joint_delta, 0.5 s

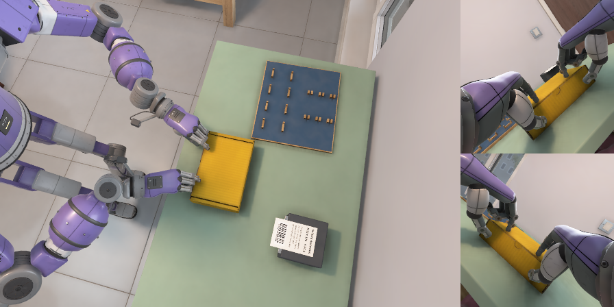R joints 51 37 -58 116 -20 -50 66, 525 -48 54, 55 16 -82, 79 22 57, 19, tips 15 25 124, 15 73 126, 6 43 74, -10 40 66. L joints 49 42 -51 114 -9 -36 56, 533 71 54, 52 -23 -82, -75 34 -57, 19, tips 15 -24 124, 15 -73 126, 6 -44 74, -10 -40 66. Torso joints 420. Base. Camera 698 -223 912, -8 31 -95, 99 17 -3

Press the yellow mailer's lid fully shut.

R512492484465540498484485t500500500i504468491m500500500r500500499 L519492471466537492484485t499500500i504533490m500500500r500500500 T498 B500500500
